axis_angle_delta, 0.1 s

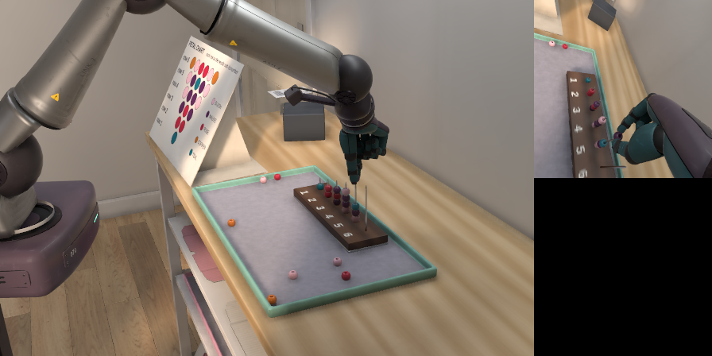R 613 212 124, 0 -1 -100, 32 95 -1, 3, tips 15 34 125, 16 59 126, 7 45 63, -10 43 56, -22 41 51. Camera 521 -921 598, -6 92 -39, 100 4 -5

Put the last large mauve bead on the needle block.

position: 0.0 -0.2 -0.2; gripper: 0.0; thumb: 0.1 1.1 -0.3; index: 0.2 -0.9 -0.3; middle: 0.0 0.0 0.0; ring: 0.0 0.0 0.0; little: 0.0 0.0 0.0
